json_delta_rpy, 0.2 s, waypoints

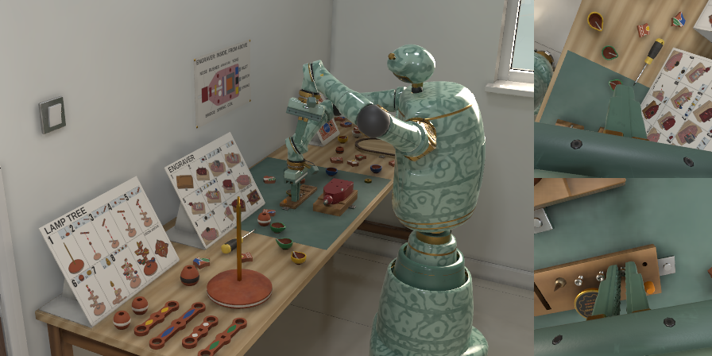R 518 6 30, 0 1 -100, 26 97 1, 8. L 457 336 376, 20 18 -96, 98 -1 20, 0. Base. Camera 117 2371 1079, 20 -91 -38, -98 -21 1

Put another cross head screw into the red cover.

{"right": {"position": {"x": 0.2, "y": 0.1, "z": 0.6}, "rotation": {"roll": 0.0, "pitch": 0.0, "yaw": -0.1}, "grip": 0.05}, "left": {"position": {"x": -0.4, "y": -0.2, "z": 0.1}}}
